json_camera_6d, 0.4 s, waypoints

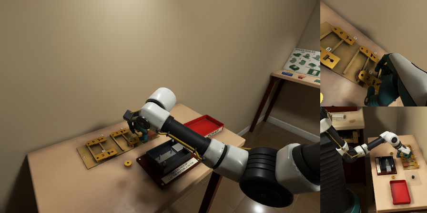R -89 120 646, -8 88 46, -62 -41 67, 24, tips 16 20 106, 17 74 108, 6 44 74, -10 40 66, -21 39 59. Base. Camera 1313, 9 -88 -47
{"arm": {"position": [-0.089, 0.120, 0.646], "rotation": [-0.778, 0.232, -0.583, -0.622, -0.409, 0.668], "gripper": 0.024, "thumb": [0.016, 0.020, 0.106], "index": [0.017, 0.074, 0.108], "middle": [0.006, 0.044, 0.074], "ring": [-0.010, 0.040, 0.066], "little": [-0.021, 0.039, 0.059]}, "base": [0.000, 0.000, 0.000]}

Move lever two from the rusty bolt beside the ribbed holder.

{"arm": {"position": [-0.087, 0.129, 0.653], "rotation": [-0.778, 0.232, -0.584, -0.623, -0.407, 0.668], "gripper": 0.025, "thumb": [0.016, 0.019, 0.107], "index": [0.017, 0.074, 0.108], "middle": [0.006, 0.044, 0.074], "ring": [-0.010, 0.040, 0.066], "little": [-0.021, 0.039, 0.059]}, "base": [0.000, 0.000, 0.000]}
